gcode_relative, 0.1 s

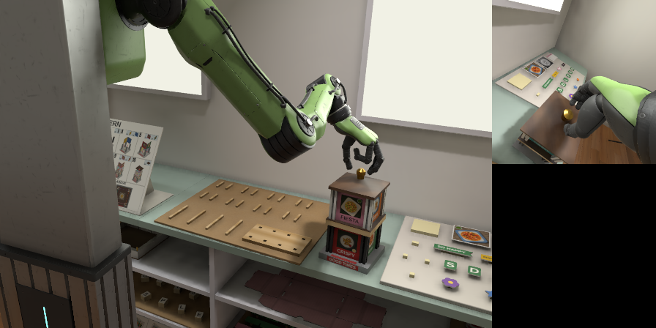R 437 -497 269, 5 -2 -100, -11 -99 2, 40, tips 15 19 124, 24 74 125, 6 75 125, -10 40 66. Base. Camera -694 -620 685, 87 34 -35, 37 -93 1

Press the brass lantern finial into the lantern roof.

G91 G1 X-0.4 Y-0.3 Z1.3 A0.0 B0.0 C0.0 S40.6
